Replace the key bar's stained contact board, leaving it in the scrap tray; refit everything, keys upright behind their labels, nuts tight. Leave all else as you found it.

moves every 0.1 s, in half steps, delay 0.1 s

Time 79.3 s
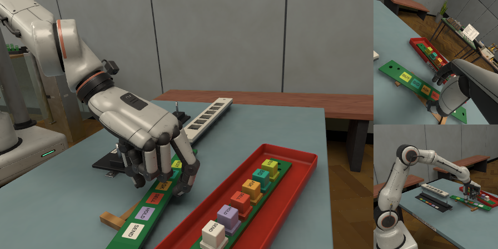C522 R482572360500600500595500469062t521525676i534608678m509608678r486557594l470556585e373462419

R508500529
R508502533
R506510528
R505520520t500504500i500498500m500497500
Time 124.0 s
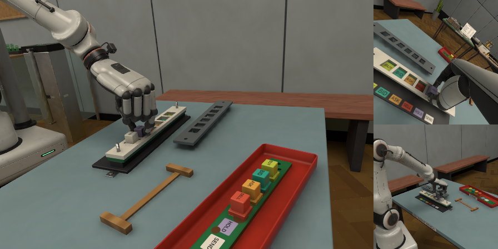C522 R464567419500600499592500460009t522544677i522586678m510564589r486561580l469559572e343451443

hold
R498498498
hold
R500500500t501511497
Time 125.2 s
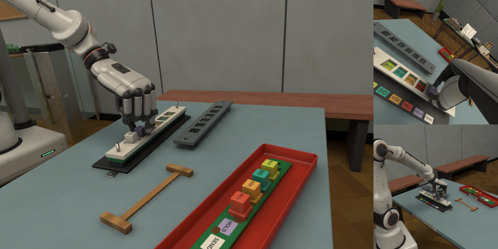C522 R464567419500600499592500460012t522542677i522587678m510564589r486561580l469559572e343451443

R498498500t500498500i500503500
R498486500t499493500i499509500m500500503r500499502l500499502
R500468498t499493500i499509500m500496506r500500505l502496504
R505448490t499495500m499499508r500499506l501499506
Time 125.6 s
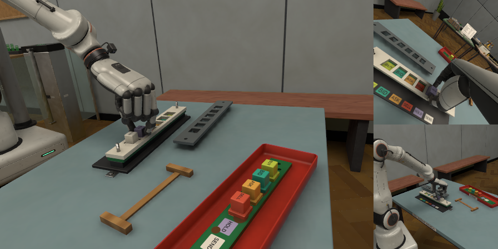C522 R464564419500600499592500460021t521537677i522595678m510563592r486561582l469558574e342451443

R513440479500502500500t500499500m500497507r500495507l502497506
R533452454500504500500m499500509r500496506l501499508
R551472429500506500500m500500507r500498506
R560486414500506500500i500499500m500502505r500501505
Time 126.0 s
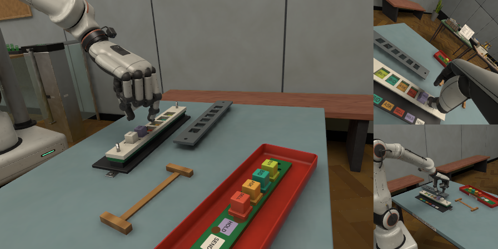C522 R472554409500600499591500458022t521536677i522598678m509561602r486557590l470555583e346452442

R558494413500508500500m500501503r500500503l500500502
R558498413498508498500r500500502
R560498414498508498500
R560498414498510498500m500500501
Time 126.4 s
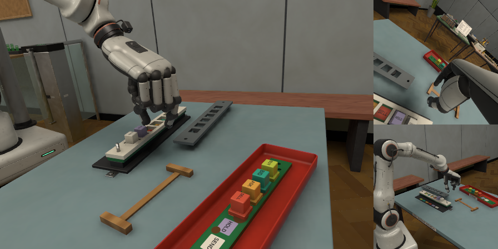C522 R483554393499600500589501454022t521536677i522598678m509561605r486557593l470555585e362455435

R560498414496510498500
R560498414496510498500
R558498413498510498500
R558498413498510496500
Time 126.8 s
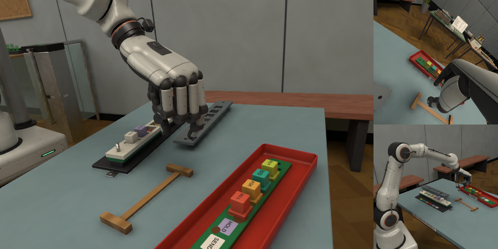C522 R497554374499600500585501448022t521536677i522597678m509561605r486557594l470555585e377462426

R558500413496510496500
R560502414496508498500
R557510417496508498500
R553528425496508498500
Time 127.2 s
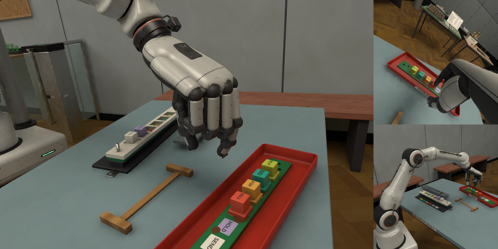C522 R510554355499600500582501442022t521536677i522597678m509561605r486557594l470555585e391475416

R542544439
R526546462498504496500
R511540483
R500524496
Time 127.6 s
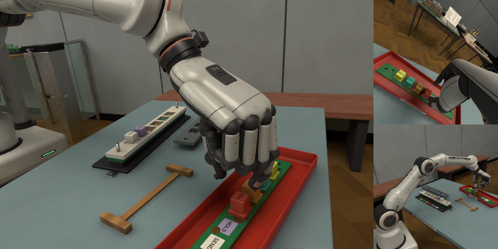C522 R518564344499600500579501439022t521536677i522597678m509561605r486557594l470555585e399485410

R498512500
R498504500
hold
hold
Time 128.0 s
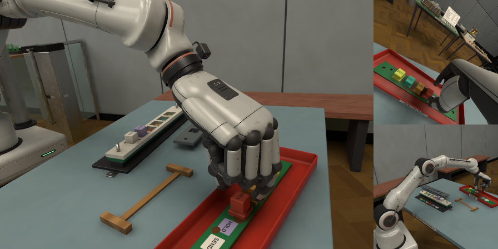C522 R518567343500600499579499439022t521536677i522597678m509561605r486557594l470555585e399485410

hold
R502504500
R504510498500498500500
R502520500500496500500
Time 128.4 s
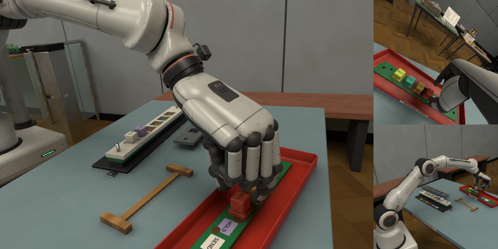C522 R519568343500600499580499440022t521536677i522597678m509561605r486557594l470555585e399486410

R500524500500496500500t500504500i500496500
R498520500t500506500i500494500
R498514500i500494500
R498506500t500505500i500494500
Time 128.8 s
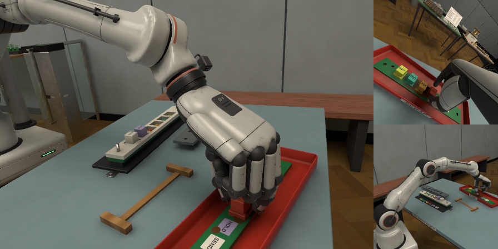C522 R519573343500600499581499441015t521541677i522593678m509561605r486557594l470555585e400487409

R498504500t500505500i500494500
Rt500505500i500494500
Rt500505500i501493500
Rt500503499i500496499
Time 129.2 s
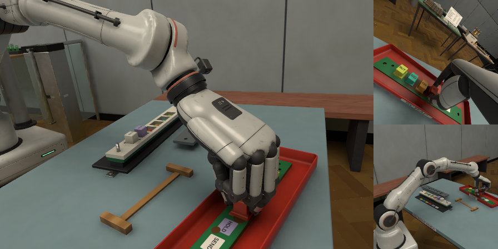C522 R519573343500600499581499441009t521544677i522587679m509561605r486557594l470555585e400488409

Rt500506498i501493498m500500497r500500498l501501498
Rt501510496i502490496m500499495r500500496l501501496
Rt501511497i502490497r500500496
R498494500t501512497i501489497m500500495r500500496l501501496
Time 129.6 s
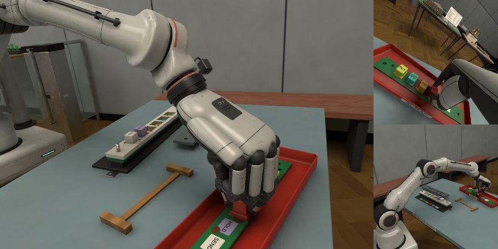C522 R519574343500600499581499441008t521545676i523586678m509561601r486557590l470556581e400488409

R498482500m500500495r500500496l501501496
R498464502i501489497r500500496
R496444502m500500496r500501496l500501497
R492430507500498500500m500500496r500501496l500501497
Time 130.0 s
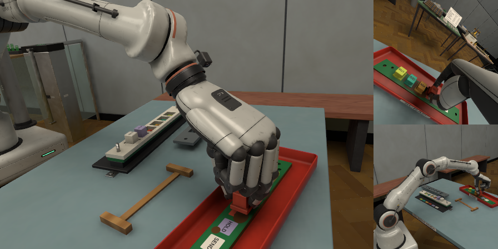C522 R519567343500600499581499441008t521545677i522586678m509561596r486557586l470557577e399486410

R480430531500496500500
R464438558500496500500m500500496r499501496l500501497
R453458577500496500500
R449478585500494502500m500501497r499502498l500501498
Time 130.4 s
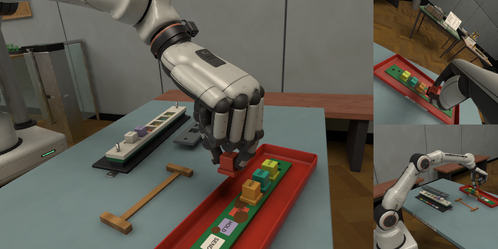C522 R511554357501600498583498444008t521545677i522586678m510562591r486558581l469559573e390473417

R446494589502492502500
R444498591502492502500m500502498r500502499
R444500591502494502500
R446500591502492502500
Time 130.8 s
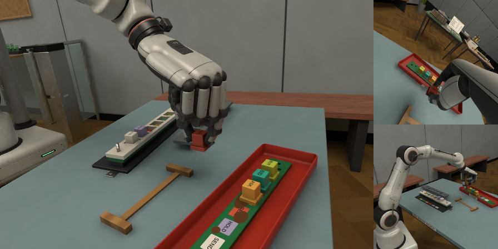C522 R501553374501600498585498448009t521545677i522586678m510564589r486560580l469559573e377462427

R444500589502492502500
R444500589502492502500
R446500591502492502500
R444500591502492502500
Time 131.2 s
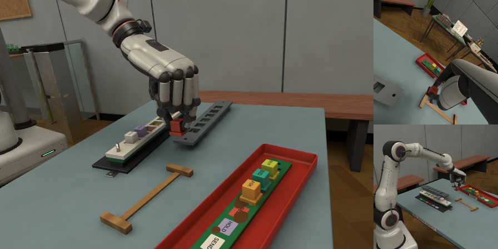C522 R490553394501600498588498453009t521545677i522586678m510564589r486560580l469559573e364455436

R444498591502492502500
R446500589504494502500
R446502591504494502500
R446506589502494502500
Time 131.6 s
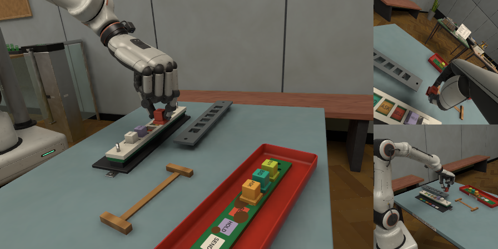C522 R478553413501600498590498457009t521545677i522586678m510564589r486560580l469559573e350452441

R449518583502494502500
R455530571502494502500
R471538546
R484538525
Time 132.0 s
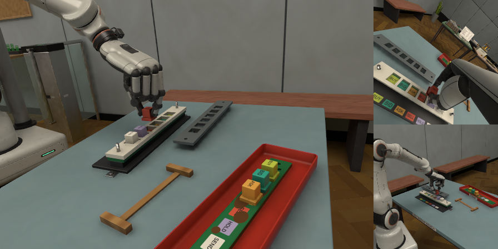C522 R469559428501600498592498460009t521545677i522586678m510564589r486560580l469559573e342451443

R494528508
R498514502
hold
R498500500
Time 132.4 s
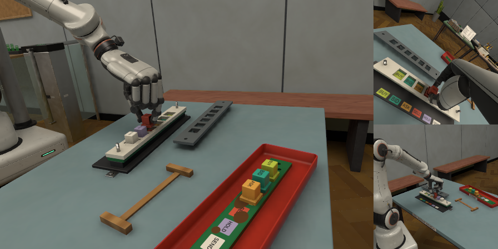C522 R468563429500600499592499460009t521545677i522586678m510564589r486560580l469559573e344451443

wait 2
R498502500
R500506498500502500500
R500508498
R498508500500502500500
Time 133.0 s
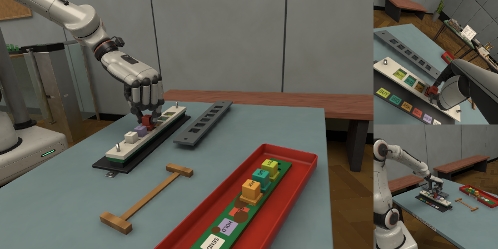C522 R469565429500600499591499459009t521545677i522586678m510564589r486560580l469559573e345451443

R498510500500502500500
R498510500
R498510498
R498510498
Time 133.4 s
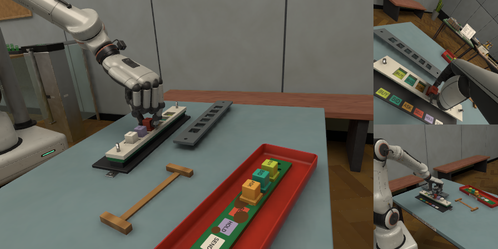C522 R469567429500600499591499459009t521545677i522586678m510564589r486560580l469559573e346452443

hold
R498498500
hold
hold
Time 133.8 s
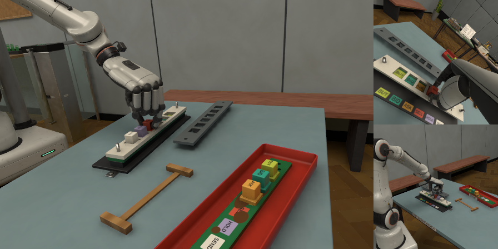C522 R469567429500600499591499459009t521545677i522586678m510564589r486560580l469559573e346452443

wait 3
Rt501509498i501491497
R496498498500498500500t500503499i500497499
R496498498500500500500t500499500i500501500
Rt500499500i500501500
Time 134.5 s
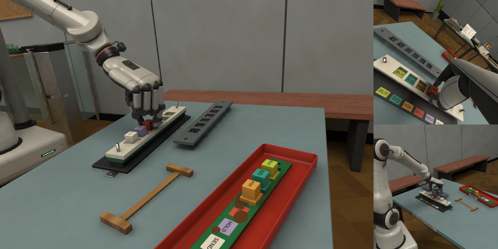C522 R468567429500600499591499459010t521544677i522587678m510564589r486560580l469559573e346452443

Rt500498500i500502500
R500496500500498500500t500498500i499502500
R498482500t500495500i499506500m500499502r500499501l500499501
R498466498t500493500i499509500m500499507r500499502l500499502
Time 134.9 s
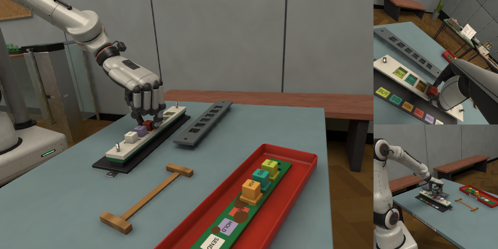C522 R469566429500600499591499459015t521541677i521590679m510564589r486560580l469559573e345451443

R505448490t500495500m500499506r500498509l501497508
R516440475500502500500i500504500m499499510r500500507l500499506
R535452450502504500500m499500506r500499505l500499503
R553472425502506500500m499501506r500500503l500500502
